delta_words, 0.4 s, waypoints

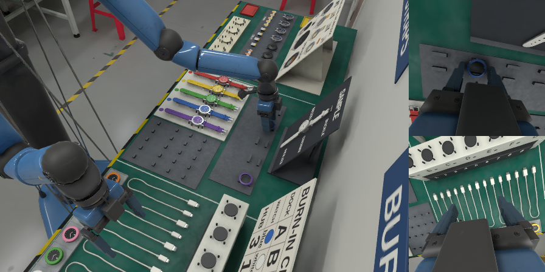R -160 667 267, 33 92 -19, -50 0 -87, 94. L 257 838 748, 21 97 -10, -42 0 -91, 53. Camera 858, 2 78 63, 100 -2 0

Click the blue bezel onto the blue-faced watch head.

R right 0 L right 1 down 3 near 1 tipaway 0 close 40
